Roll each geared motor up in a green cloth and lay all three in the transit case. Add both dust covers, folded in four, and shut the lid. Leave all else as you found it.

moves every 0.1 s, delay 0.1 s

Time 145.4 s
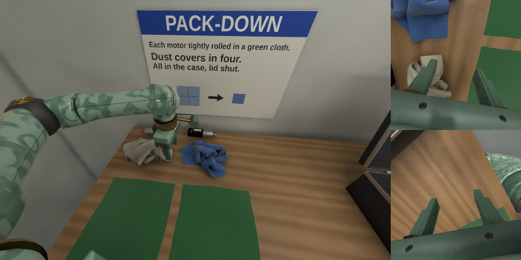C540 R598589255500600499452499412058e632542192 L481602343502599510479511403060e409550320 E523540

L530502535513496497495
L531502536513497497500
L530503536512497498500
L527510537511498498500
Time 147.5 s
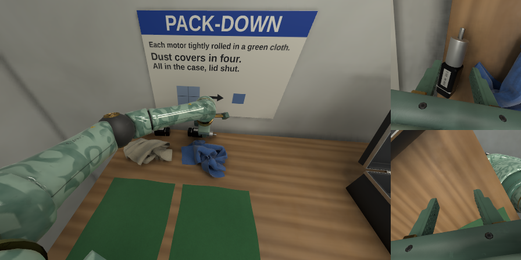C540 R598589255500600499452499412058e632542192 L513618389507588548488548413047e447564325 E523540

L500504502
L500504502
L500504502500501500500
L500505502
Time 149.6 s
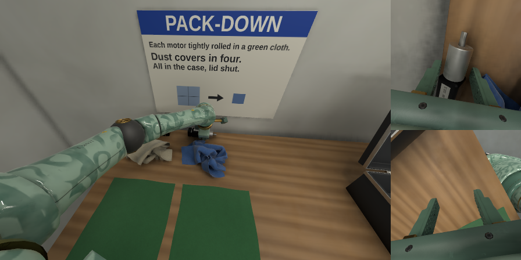C540 R598589255500600500452499412058e632542192 L514628394508588547486548413047e454568323 E523540

L499502501500500500500
L500502501
hold
hold
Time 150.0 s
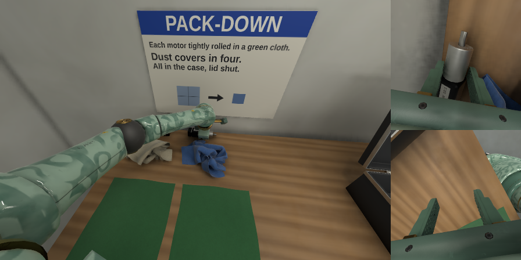C540 R598589255500600500452500412058e632542193 L514628395507588548486548414038e454568323 E523540

hold
L500501500500500500497
hold
L500502500500500500497
hold
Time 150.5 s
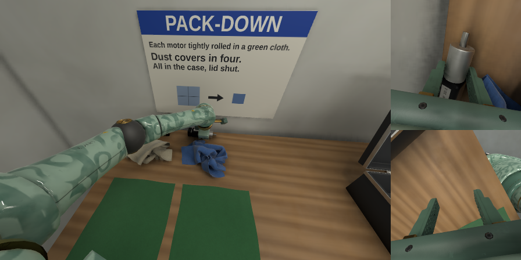C540 R598589255500600499452499412058e632542192 L514629395507588548485548414035e454568323 E523540

L500501500500500500494
hold
L500501500500500500490
L500501500500500500490
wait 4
L500499499
L500497499
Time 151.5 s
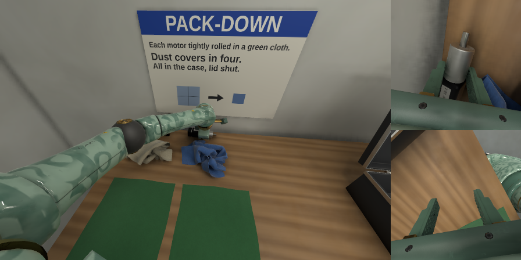C540 R598589255500600500452499412058e632542193 L514629395507588548485548414035e455568323 E523540

L500495499
L500493498
L500491499
L499491499500499500500
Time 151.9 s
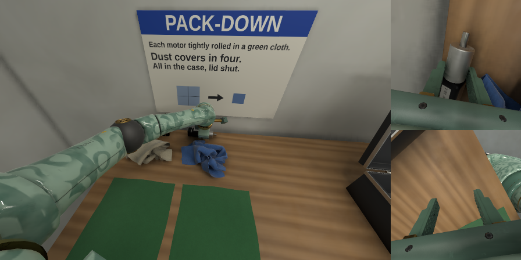C540 R598588255500600499452499412058e632542192 L514627394508588547486548413035e454568323 E523540

L500493499
L500494499501500500500
hold
hold
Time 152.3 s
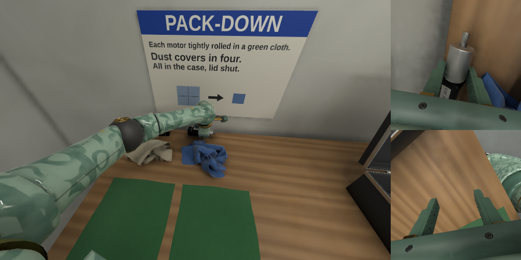C540 R598588255500600499452499412058e632542192 L514626394508588547487548413035e453567323 E523540

L499488496
L499479493501500502500
L500474493
L500475492500501501500e493488504
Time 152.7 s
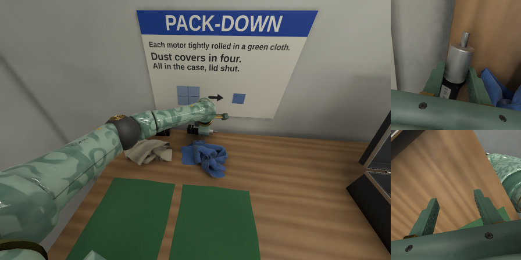C540 R598588255500600499452499412058e632542192 L514621392507588548486548414035e451566324 E523540

L501477486e489489504
L501479479e488490504
L502481475e489494502
L503480474e490494502
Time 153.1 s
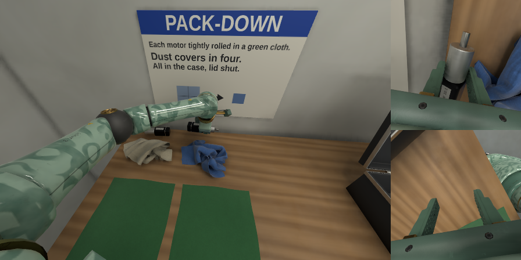C540 R598589255500600499452499412058e632542192 L514612386507588548486548414035e447562326 E523540

L503488467e490497501
L503494460e490499500
L503498455500499501500e492500499
L503498454e495500500
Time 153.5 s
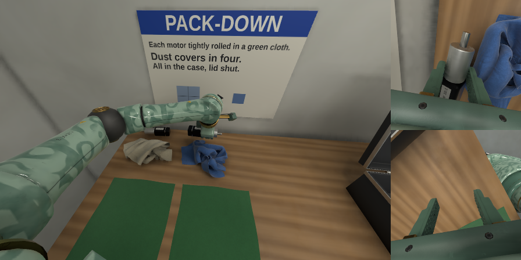C540 R598589255500600499452499412058e632542192 L515608371507587548486549414035e442561326 E523540

L503499454e497500500
L503499455e499500500
L503498455e502499500
L503498454e506498501
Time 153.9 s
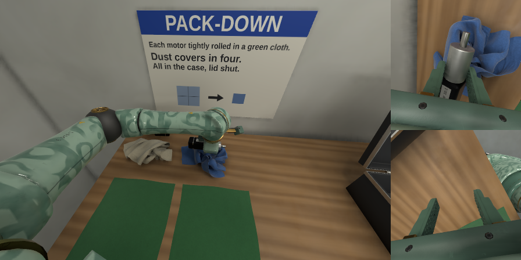C540 R598589255500600499452499412058e632542192 L517608352507587548486549414035e440561326 E523540

L503498454500499501500e508496502
L503499454e511496502
L503498454e515493502
L503499455
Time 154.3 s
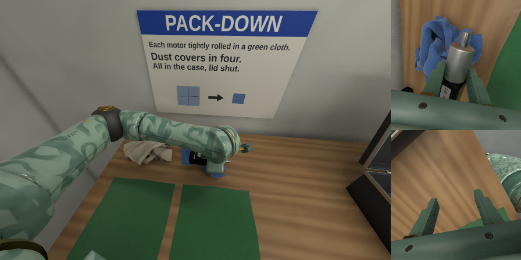C540 R598589255500600499452499412058e632542192 L518608333506587548487549414035e444560326 E523540

L503502458
L502506461500499500500
L502509463
L502509463
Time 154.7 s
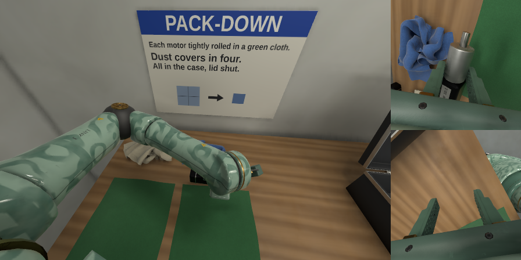C540 R598589255500600499452499412058e632542192 L519611316506587548488549413035e452558326 E523540

L502508464500500501500
L502507464500499501500
L502508464
L502507466e528502491
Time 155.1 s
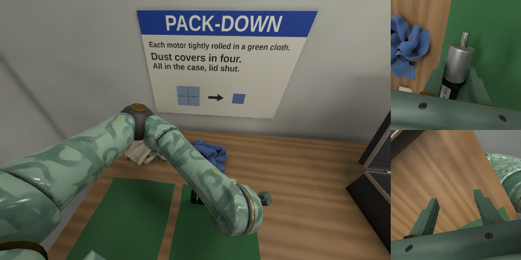C540 R598589255500600499452499412058e632542192 L520615301506587548489548413035e463557324 E523540

L501504478500500501500e518503493
Le507500498
hold
hold
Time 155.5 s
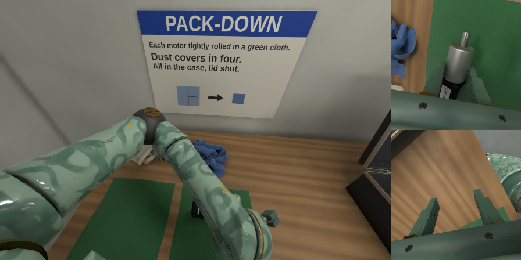C540 R598589255500600499452499412058e632542192 L520617294505588548489548413035e471558322 E523540

E499501
E493516
E484539
E478556
